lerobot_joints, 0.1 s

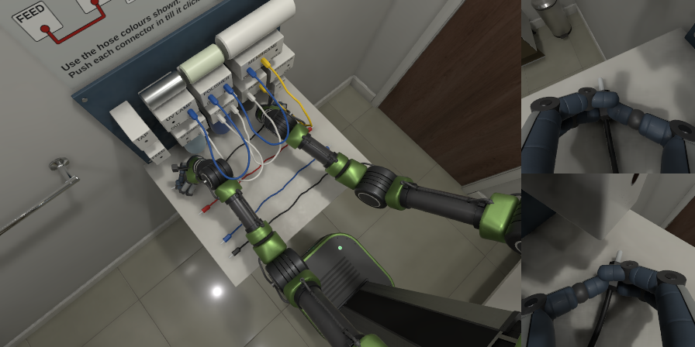R joints -14 37 60 -22 -52 141, 799 -173 16, 35 -65 -68, -77 -61 18, 0, tips 0 -8 126, 12 -1 126, -12 16 131. L joints -3 34 68 -16 -56 139, 780 298 20, 22 64 -73, 87 -48 -16, 0, tips 0 8 126, 12 2 126, -12 -14 131. Torso joints 557. Base. Camera 417 254 991, 20 -20 -96, -65 -76 2
{"right_j1.pos": -14.4, "right_j2.pos": 37.4, "right_j3.pos": 60.4, "right_j4.pos": -21.9, "right_j5.pos": -51.6, "right_j6.pos": 141.3, "right_grip.pos": 0, "right_thumb_x.pos": 0.0, "right_thumb_y.pos": -8.0, "right_thumb_z.pos": 126.5, "right_index_x.pos": 11.5, "right_index_y.pos": -1.2, "right_index_z.pos": 126.4, "right_middle_x.pos": -11.5, "right_middle_y.pos": 15.5, "right_middle_z.pos": 131.0, "left_j1.pos": -3.3, "left_j2.pos": 34.4, "left_j3.pos": 67.7, "left_j4.pos": -16.1, "left_j5.pos": -55.7, "left_j6.pos": 139.0, "left_grip.pos": 0, "left_thumb_x.pos": 0.0, "left_thumb_y.pos": 7.8, "left_thumb_z.pos": 126.1, "left_index_x.pos": 11.5, "left_index_y.pos": 1.6, "left_index_z.pos": 126.1, "left_middle_x.pos": -11.5, "left_middle_y.pos": -14.5, "left_middle_z.pos": 131.1, "t1.pos": 557.1, "forward.pos": 0.0, "left.pos": 0.0, "turn_left.pos": 0.0}

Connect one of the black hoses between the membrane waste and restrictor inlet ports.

{"right_j1.pos": -14.9, "right_j2.pos": 33.5, "right_j3.pos": 65.9, "right_j4.pos": -24.3, "right_j5.pos": -48.0, "right_j6.pos": 142.2, "right_grip.pos": 0, "right_thumb_x.pos": 0.0, "right_thumb_y.pos": -6.8, "right_thumb_z.pos": 127.8, "right_index_x.pos": 11.5, "right_index_y.pos": 0.6, "right_index_z.pos": 127.0, "right_middle_x.pos": -11.5, "right_middle_y.pos": 3.4, "right_middle_z.pos": 122.9, "left_j1.pos": -3.0, "left_j2.pos": 26.2, "left_j3.pos": 83.9, "left_j4.pos": -11.8, "left_j5.pos": -59.4, "left_j6.pos": 141.0, "left_grip.pos": 0, "left_thumb_x.pos": 0.0, "left_thumb_y.pos": -2.1, "left_thumb_z.pos": 121.7, "left_index_x.pos": 11.5, "left_index_y.pos": 5.6, "left_index_z.pos": 123.9, "left_middle_x.pos": -11.5, "left_middle_y.pos": 4.0, "left_middle_z.pos": 119.1, "t1.pos": 557.2, "forward.pos": -0.1, "left.pos": 0.0, "turn_left.pos": 0.0}
